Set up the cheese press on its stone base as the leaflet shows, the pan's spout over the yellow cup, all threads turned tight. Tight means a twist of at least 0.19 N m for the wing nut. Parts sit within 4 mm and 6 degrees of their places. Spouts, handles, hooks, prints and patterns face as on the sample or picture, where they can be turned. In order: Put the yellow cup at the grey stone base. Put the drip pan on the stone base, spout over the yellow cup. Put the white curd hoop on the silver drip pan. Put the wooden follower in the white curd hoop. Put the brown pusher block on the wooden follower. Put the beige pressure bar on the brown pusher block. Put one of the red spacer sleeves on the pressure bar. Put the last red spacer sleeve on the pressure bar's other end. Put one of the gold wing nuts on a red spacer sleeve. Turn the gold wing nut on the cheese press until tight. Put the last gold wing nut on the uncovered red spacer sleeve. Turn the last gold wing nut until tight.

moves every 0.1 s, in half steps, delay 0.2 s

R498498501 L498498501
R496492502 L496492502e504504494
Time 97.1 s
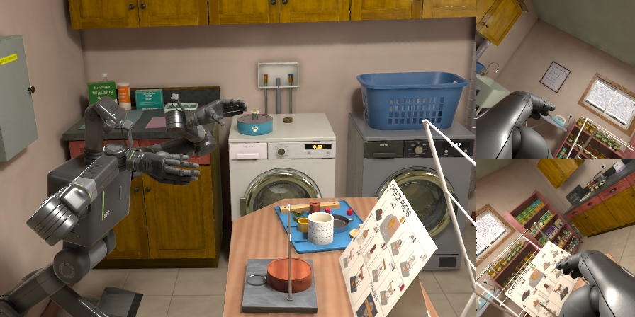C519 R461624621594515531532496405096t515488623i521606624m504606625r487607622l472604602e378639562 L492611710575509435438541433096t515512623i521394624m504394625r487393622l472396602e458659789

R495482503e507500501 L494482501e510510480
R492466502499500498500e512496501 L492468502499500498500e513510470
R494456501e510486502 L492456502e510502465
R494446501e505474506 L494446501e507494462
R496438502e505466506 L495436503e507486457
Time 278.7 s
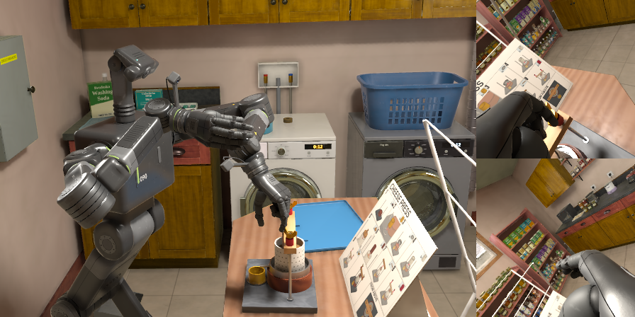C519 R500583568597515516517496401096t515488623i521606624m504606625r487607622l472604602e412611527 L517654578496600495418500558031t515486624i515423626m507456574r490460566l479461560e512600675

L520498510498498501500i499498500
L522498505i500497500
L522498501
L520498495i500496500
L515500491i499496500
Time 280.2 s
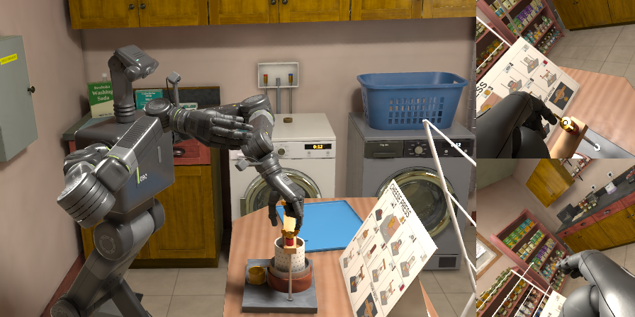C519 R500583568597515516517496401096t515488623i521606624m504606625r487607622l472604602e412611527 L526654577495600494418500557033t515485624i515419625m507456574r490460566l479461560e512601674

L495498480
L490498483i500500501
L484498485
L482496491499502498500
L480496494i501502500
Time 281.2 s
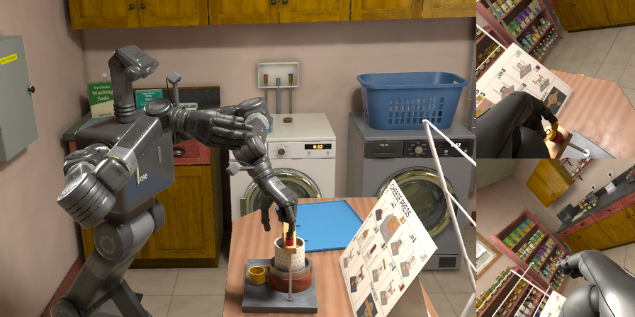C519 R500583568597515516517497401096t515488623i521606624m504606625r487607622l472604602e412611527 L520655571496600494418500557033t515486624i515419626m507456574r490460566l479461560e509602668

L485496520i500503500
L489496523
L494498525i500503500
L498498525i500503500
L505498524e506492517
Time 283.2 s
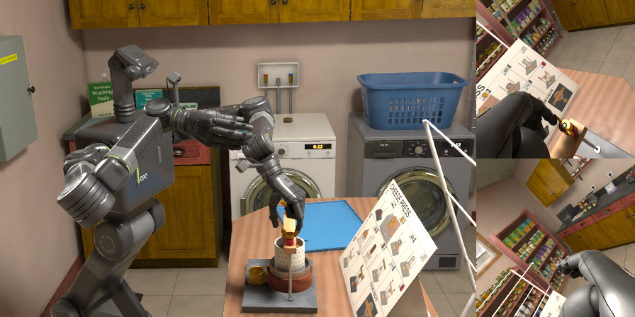C519 R500583568597516516517497401096t515488623i521606624m504606625r487607622l472604602e412611527 L527655575496600494419500558033t515485624i514420625m507456574r490460566l479461560e512603672

L486498484i501499500
L481498487
L481498491i501501500
L479498497e494494492
L477496502500502500500i501503500e496492495
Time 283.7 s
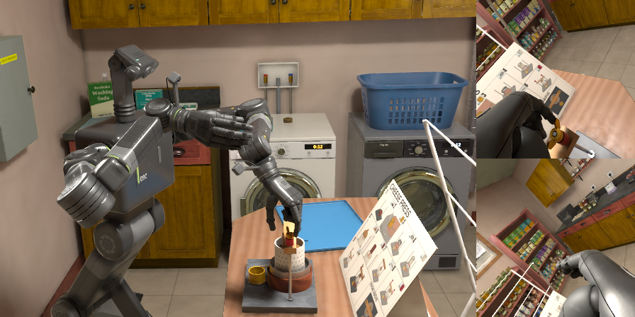C519 R500583568598515516517497401096t515488623i521606624m504606625r487607622l472604602e412611527 L523655571496600494419500558034t515486624i515418625m507456574r490460566l479461560e510603668

L477496506e498492501
L479498512i501504500e501492506
L483498516e503496507
L485498520i500505500e506498513
L488498521e507498515
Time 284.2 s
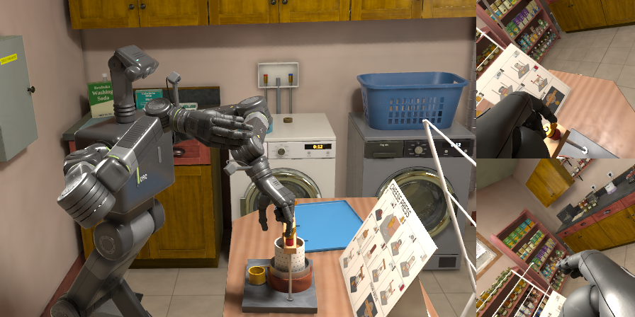C519 R500583568598515516517497401096t515488623i521606624m504606625r487607622l472604602e412611527 L518655572496600494419500559034t515486624i516419625m507456574r490460566l479461560e510601669

L491498524e507494519
L497498526
L503498525
L509498524
L510498522
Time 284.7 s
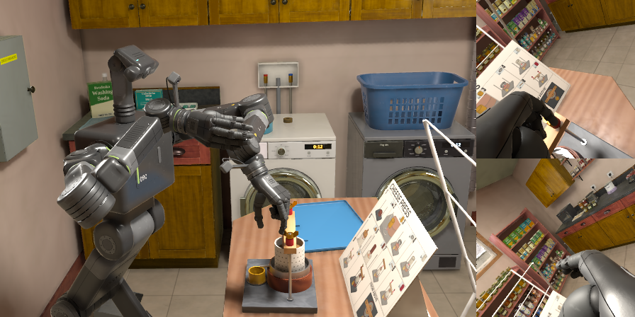C519 R500583568598515516517496401096t515488623i521606624m504606625r487607622l472604602e412611527 L517655577496600494419500559032t515486624i516422625m507456574r490460566l479461560e512600673

hold
L503498507
hold
Li499499501
Li499498501
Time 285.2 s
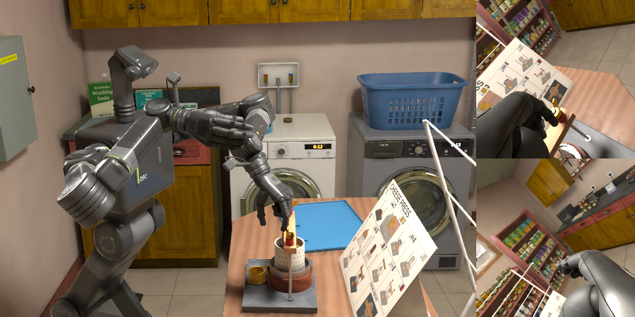C519 R500583568598515516517496401096t515488623i521606624m504606625r487607622l472604602e412611527 L518655579496600494419500559031t515486624i516423625m507456574r490460566l479461560e513600676

L504498505500502500500
L511498510i499497500
L520498510500504500500
L524498509i499497499
L524498504500504500500
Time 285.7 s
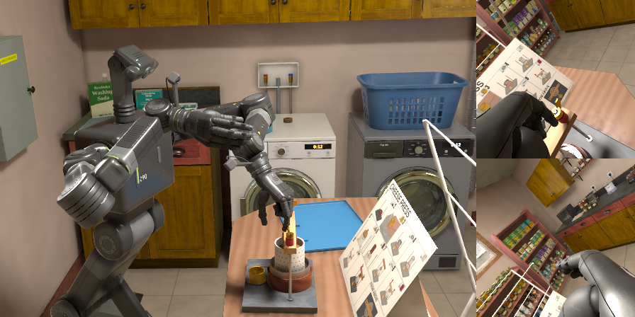C519 R500583568598515516517496401096t515488623i521606624m504606625r487607622l472604602e412611527 L520655580496600495420500560032t515485624i515422626m507456574r490460566l479461560e513601677

L522498499i499497499
L519498493500504500500
L515498489500504500500i499496500
L511498486499504498500
L508498483499504498500i500497500
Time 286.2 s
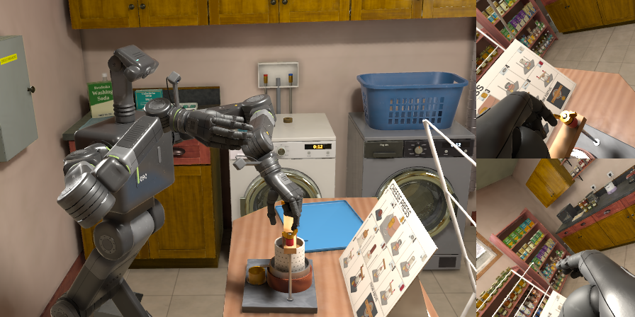C519 R500583568598515516517496401096t515488623i521606624m504606625r487607622l472604602e412611527 L526655579495600495422499563032t515485624i514421625m507456574r490460566l479461560e514602677

L502498481500504500500
L497498479500504500500i501498500
L492498482500504500500
L488498484500504500500i501499501
L489498490500504500500
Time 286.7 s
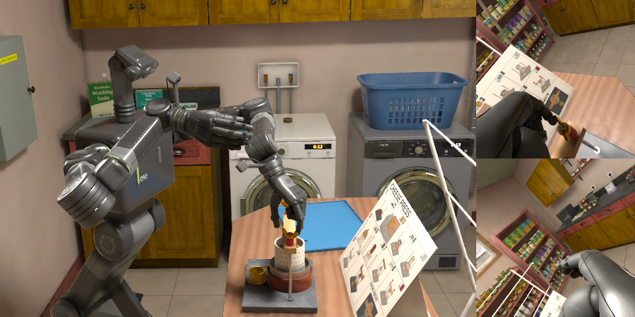C519 R500583568597516516517497401096t515488623i521606624m504606625r487607622l472604602e412611527 L526655574496600496425500566033t515485624i514419625m507456574r490460566l479461560e512604672

L492498497
L496498502i501501500
Li501502500e497492499
Li501503500
hold
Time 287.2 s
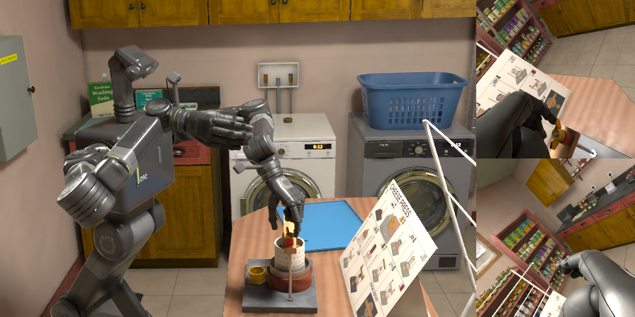C519 R500583568597515516517496401096t515488623i521606624m504606625r487607622l472604602e412611527 L525655572496600496426500567034t515486624i515418626m507456574r490460566l479461560e511603671

Lt500498500i500500499
L504496500499506498500t500492500
L512496497499512498500t500495500i500501500
L515498495501516497500i500506500m500500499r500500499l500500499
L514498496503516497500t501493499i501512499m500500497r500500497l500500497
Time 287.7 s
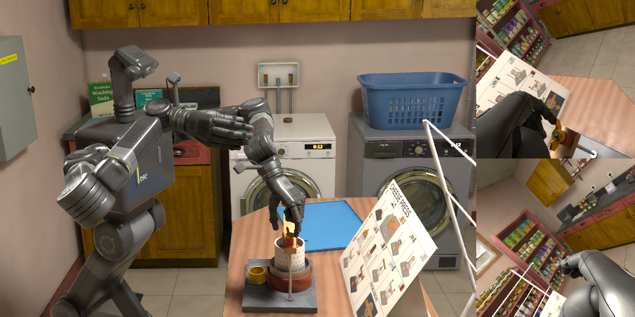C519 R500583568598515516517496401096t515488623i521606624m504606625r487607622l472604602e412611527 L526655571496600496428500570028t515480624i515419625m507456574r490460566l479461560e511603671

L508498498503522497500t501488498i502516498
L503496501503532497500t500498500i500501500m500500501r500500501l500500501
L500498504503536497500t499499501i499501501
L497498503501538497500i499501501
L499498503501538497500
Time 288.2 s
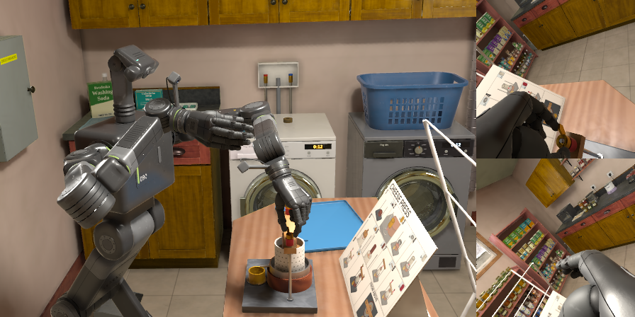C519 R500583568597516516517497401096t515488623i521606624m504606625r487607622l472604602e412611527 L528655570499600499446500584017t516474624i515429625m507456573r490460566l479461559e512606671

L499498503501538497500t499498500i500502500
L499498503500538496500t500492499i501507499m500500499r500500498l500500499
L497498503501538493500m500500497r500500497l500500497
L497498503501538493500t500494499e500512496
L497498503502538490500t499498499i500503499m500500497r500500497
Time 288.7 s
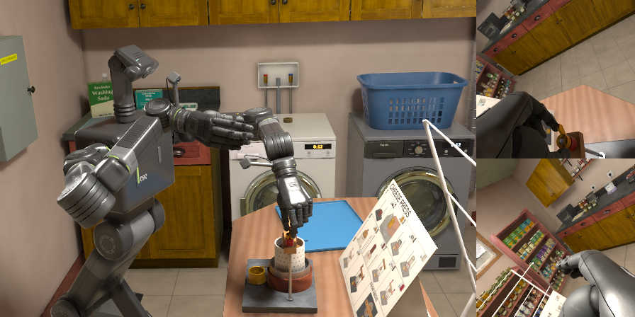C519 R500583568597515516517496401096t515488623i521606624m504606625r487607622l472604602e412611527 L528655571502600500476500597011t516471624i515434625m507456573r490460565l479460558e513611672

L497498503500538491500t499499499m500500497r500500497l500499498
L497498503500538491500
L497498503499538489500r500499498
L497498503499538487500t497500500r500499500
L497498503498536486500i501502500l501501500
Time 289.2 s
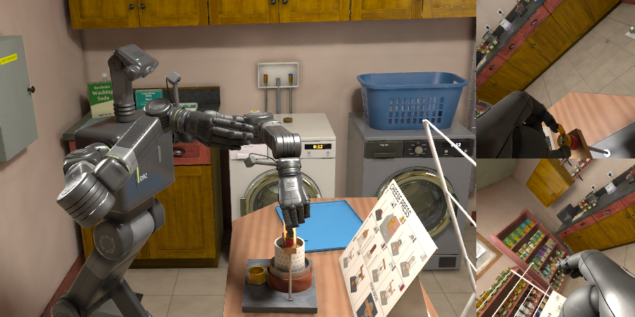C519 R500583568597515516517496401096t515488623i521606624m504606625r487607622l472604602e412611527 L528655570510600499508500600011t519471624i515434625m507456569r490459561l478459555e513614671

L497498503498534486500t496500500i500501500m500500501r500500501l501501501
L498498505498526490500t496500500r500500501
L498498505497518493500m499500502r500500502l500500501
L498498505497514495500t495501500l500500501
L499498503497514495500m500500502l500500501
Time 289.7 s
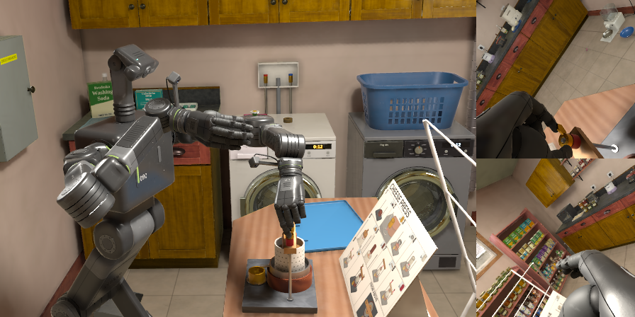C519 R500583568598515516517496401096t515488623i521606624m504606625r487607622l472604602e412611527 L528655570519598493532500595012t520471624i515433625m507456570r491459562l479460556e513617671

L499498503498514496500i501501500l500500501e498498496
L497498503500512496500t494500500i501502500r499501501
L498500505499512494500t494498500i501504500
L499498503500498500500i501505499m500500499r500500499l500500499
Lm500500498r500499498
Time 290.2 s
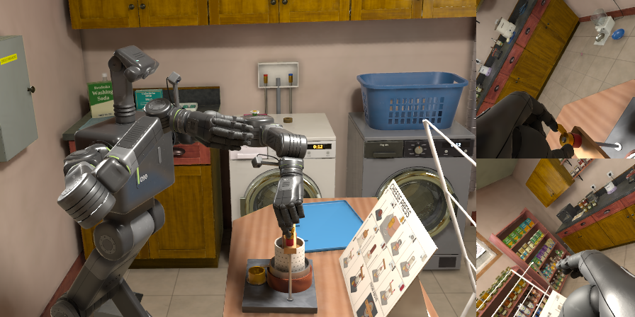C519 R500583568597516516517497401096t515488623i521606624m504606625r487607622l472604602e412611527 L529655570522597490541500591013t523471624i514431626m507456571r490460564l478460557e513616671

Ll501500498
Lt493498499r500500498
hold
L499498503498500501500m500500499r500500499
L499498503498492501500t493500500i501502500m499500501r500500501l500500501
L499498503500482500500t493503500i501499500m499501503r500500502l500500502
L499498503500472500500t493504500i500498500m500500505
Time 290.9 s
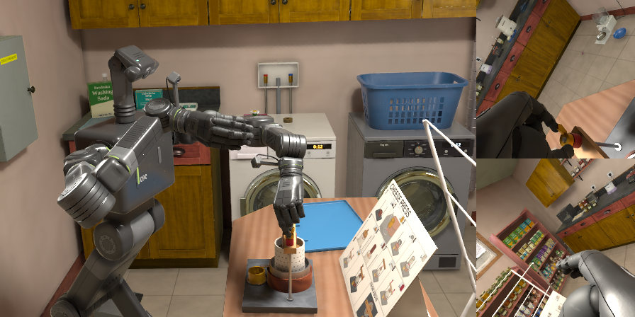C519 R500583568598515516517496401096t515488623i521606624m504606625r487607622l472604602e412611527 L528655570520597491537501593013t522472624i515433625m507456569r490459561l479460555e513616671

L498496501500468500500t493505500i500497500m500501503r500500502l500500502
L499494503500468500500t494504500m500500502r500500502l500500502
L501486502499472498500t495503500i500499500r500500502
L499470503500482500500m500499501r500500502
L499458503l500501501
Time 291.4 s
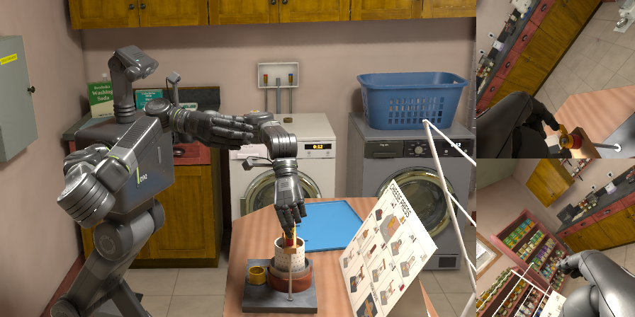C519 R500583568598515516517496401096t515488623i521606624m504606625r487607622l472604602e412611527 L528655570522598497513500599018t515477624i515430625m506457574r490459564l478460558e514612673

L497468503500500500500t500499500
Lt502499500i500501500
hold
hold
L492492506497496508500t501504500i500495500
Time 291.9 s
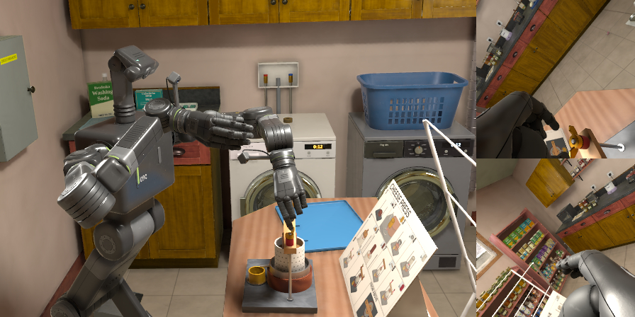C519 R500583568597515516517496401096t515488623i521606624m504606625r487607622l472604602e412611527 L528649570522597498508500600019t514477624i515430625m506456574r490459566l478461560e513609672

L480486509495490518500t501510500i500489500
L471480513495484527500t500515500i500485500e505492515
L468478517495482531500t500518500i500483500
L466476518494480534500t500518500i500483500
L464478517494480534500t500518500i500483500
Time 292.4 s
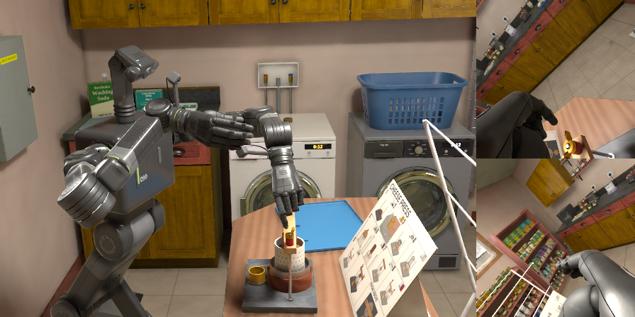C519 R500583568597515516517496401096t515488623i521606624m504606625r487607622l472604602e412611527 L523646572507600496498504600040t515491624i515415626m506456574r490459566l478461560e514608675

L464478517494480534500t500514499i500487499
L464478517494482534500
L464478517494480534500
L464476517494480534500
L465478519494480534500
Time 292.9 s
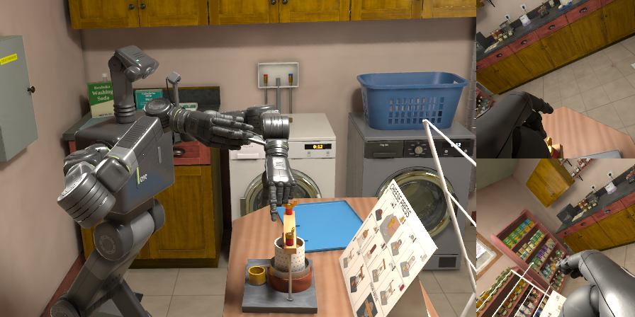C519 R500583568597515516517496401096t515488623i521606624m504606625r487607622l472604602e412611527 L513641575479597489479506598069t515510624i515396624m506456574r490459566l478461560e517610682

L465478519494482534500
L464480517494482534500e507502530
L466482516495482531500
L471484513495484527500
L477488513496490520500
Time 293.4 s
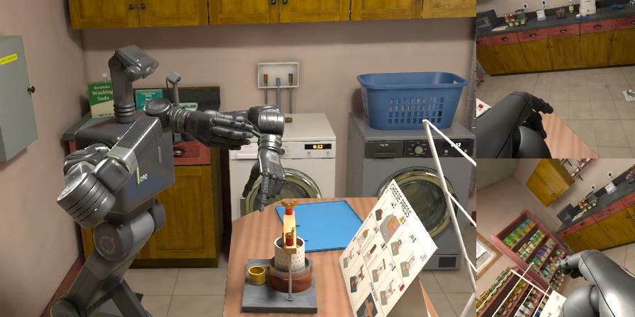C519 R500582568598515516517496401096t515488623i521606624m504606625r487607622l472604602e412611527 L503636579455587479462503592070t515510623i515396624m506456574r490459566l478461560e519610689

L488492508499494512500
hold
L499498503
hold
hold
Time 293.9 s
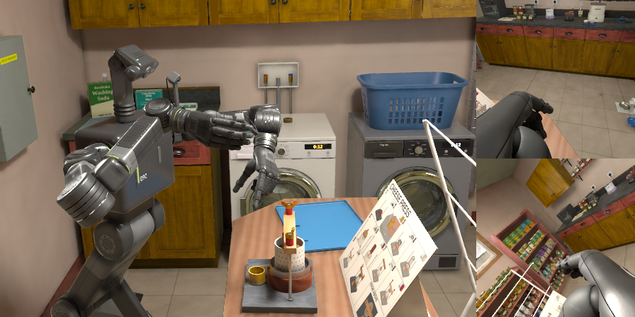C519 R500583568598515516517496401096t515488623i521606624m504606625r487607622l472604602e412611527 L500634580448582475457500590070t515510623i515396624m506456574r490459566l478461560e519611691

hold
hold
hold
hold
hold
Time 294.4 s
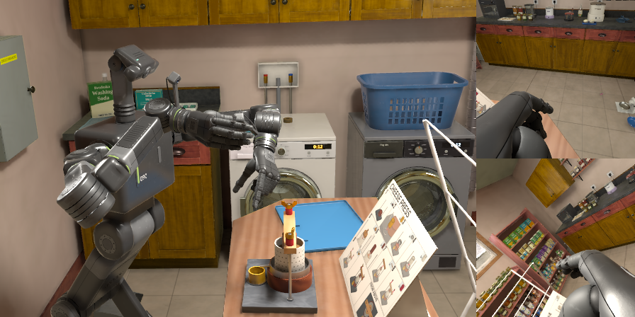C519 R500583568598515516517496401096t515488623i521606624m504606625r487607622l472604602e412611527 L500634580448582475457500590070t515510623i515396624m506456574r490459566l478461560e519611691

hold
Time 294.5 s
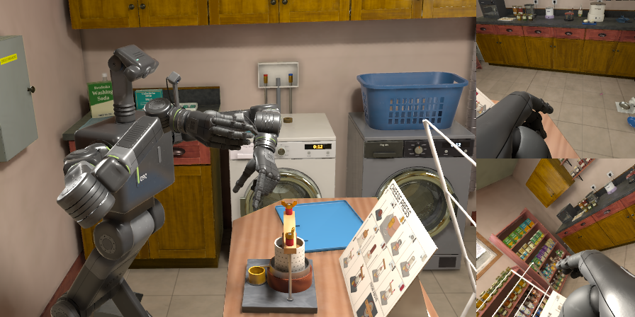C519 R500583568598515516517496401096t515488623i521606624m504606625r487607622l472604602e412611527 L500634580448582475457500590070t515510623i515396624m506456574r490459566l478461560e519611691

hold
hold
hold
hold
hold
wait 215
done
